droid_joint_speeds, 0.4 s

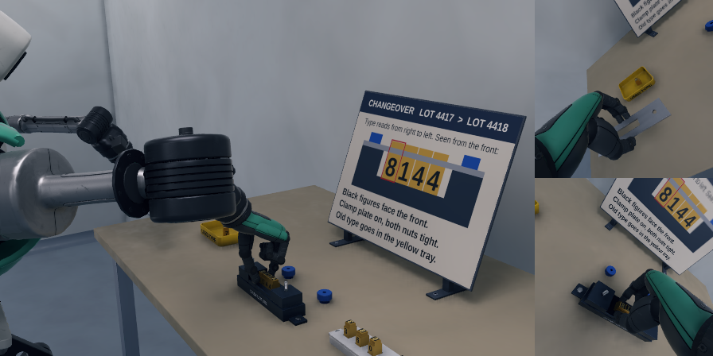R joints 112 50 -115 122 52 -64 84, 498 -127 44, 0 1 -100, 100 0 0, 7, tips 14 31 124, 16 61 126, 6 45 63, -10 42 56, -22 41 51. L joints 64 83 -57 141 55 -73 61, 419 235 86, 0 0 -100, -100 -1 0, 30, tips 15 -23 124, 24 -68 125, 7 -69 125, -10 -43 56, -22 -41 51. Torso joints 232. Base. Camera 11 -1055 511, 46 85 -27, 87 -48 -4

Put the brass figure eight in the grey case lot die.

[0.00, 0.00, 0.00, 0.00, 0.00, 0.00, 0.00, 0.85, 0.000, -0.006, 0.000, 0.001, 0.014, -0.001, 0.000, -0.001, 0.017, 0.001, -0.004, 0.019, 0.000, -0.003, 0.014, 0.00, 0.00, 0.00, 0.00, 0.00, 0.00, 0.00, 0.83, 0.000, 0.000, 0.000, 0.000, 0.000, 0.000, 0.000, 0.000, 0.000, 0.000, 0.000, 0.000, 0.000, 0.000, 0.000, 0.000, 0.000, 0.000, 0.000]
